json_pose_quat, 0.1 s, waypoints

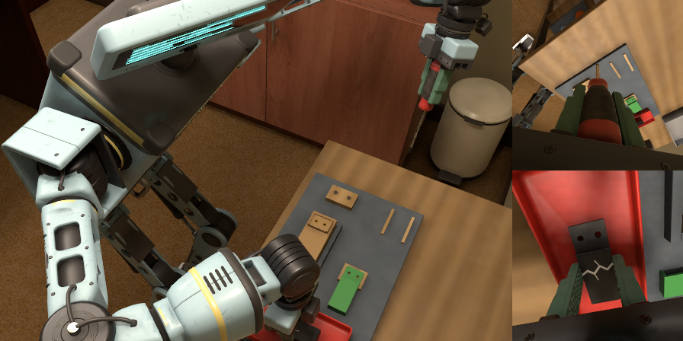R 510 -244 889, 7 1 -100, 0 100 1, 35. L 563 229 1088, 0 -34 -94, 69 -68 25, 29. Base. Camera 652 -632 1821, -31 56 -77, 88 48 0
{"right": {"position": [0.510, -0.244, 0.889], "rotation": [0.037, -0.001, 0.999, 0.005], "gripper": 0.035}, "left": {"position": [0.563, 0.229, 1.088], "rotation": [0.162, 0.913, 0.368, -0.066], "gripper": 0.029}, "base": [0.000, 0.000, 0.000]}

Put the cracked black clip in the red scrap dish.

{"right": {"position": [0.510, -0.244, 0.883], "rotation": [0.038, 0.006, 0.999, 0.003], "gripper": 0.025}, "left": {"rotation": [0.158, 0.914, 0.368, -0.067], "gripper": 0.000}, "base": [-0.001, 0.000, 0.001]}
